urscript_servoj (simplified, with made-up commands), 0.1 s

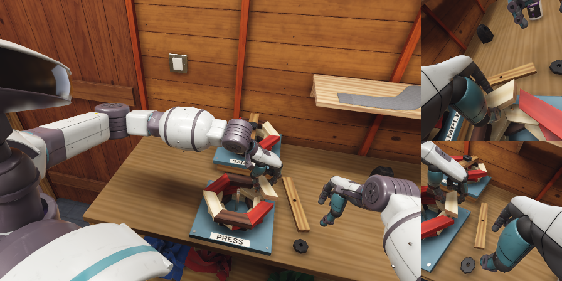R joints 94 72 -93 107 94 -44 11, 645 -313 181, -11 23 -97, 91 42 0, 39, tips 22 17 153, 21 99 154, 8 54 93. L joints 79 27 -79 102 47 -67 43, 680 -97 128, 1 1 -100, -83 55 0, 18, tips 22 -31 153, 23 -84 155, 9 -56 78. Torso joints 559. Base. Camera 3 -376 839, 63 49 -60, 62 -78 1
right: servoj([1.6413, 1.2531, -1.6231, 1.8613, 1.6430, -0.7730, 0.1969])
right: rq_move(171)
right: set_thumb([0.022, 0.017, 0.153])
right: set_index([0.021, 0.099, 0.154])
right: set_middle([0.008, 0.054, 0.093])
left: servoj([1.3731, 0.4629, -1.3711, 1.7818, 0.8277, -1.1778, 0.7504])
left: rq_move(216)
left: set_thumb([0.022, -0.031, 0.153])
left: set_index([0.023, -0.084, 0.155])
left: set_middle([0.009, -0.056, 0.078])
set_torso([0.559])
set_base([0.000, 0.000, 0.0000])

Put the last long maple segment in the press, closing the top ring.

right: servoj([1.6415, 1.2530, -1.6232, 1.8619, 1.6420, -0.7729, 0.1980])
right: set_thumb([0.022, 0.016, 0.153])
right: set_index([0.022, 0.100, 0.154])
right: set_middle([0.009, 0.054, 0.092])
left: servoj([1.3652, 0.4746, -1.3633, 1.7830, 0.8400, -1.1547, 0.7375])
left: rq_move(248)
left: set_thumb([0.025, -0.055, 0.147])
left: set_index([0.026, -0.061, 0.148])
set_base([0.000, 0.000, -0.0001])
